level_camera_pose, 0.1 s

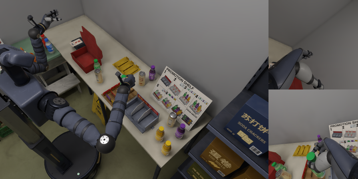R -74 948 823, -45 58 68, 83 0 55, 16, tips 15 24 124, 15 65 126, 7 45 63, -10 43 56, -22 42 51. L -555 729 1227, 88 -5 47, 47 1 -88, 96, tips 15 12 123, 21 -106 124, 4 -106 125, -13 -107 122, -28 -104 102. Base. Camera 1272, -1 80 60, 100 1 0
R481737456455558568583500555016t500500500i500500500m500500500r500500500l500500500 L361682557588495547547501412096t500500500i500500500m500500500r500500500l500500500 B500500500

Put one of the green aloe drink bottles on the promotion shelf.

R485737449448558563577500564001t504518496i503482495m500500501r500499500
